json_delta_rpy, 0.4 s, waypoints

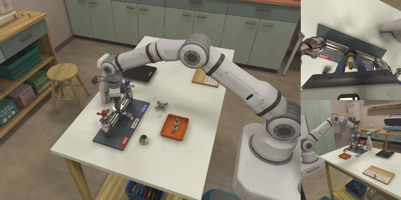R 750 -15 114, 0 0 -100, 44 -90 0, 30. Base. Camera 279 728 900, 28 -70 -66, -93 -36 -1

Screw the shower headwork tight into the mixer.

{"arm": {"position": {"x": -0.1, "y": 0.1, "z": 0.2}, "rotation": {"roll": 0.0, "pitch": 0.0, "yaw": -1.3}, "grip": 0.39}, "base": {"forward": 0.0, "left": -0.1, "turn_left": 0.1}}
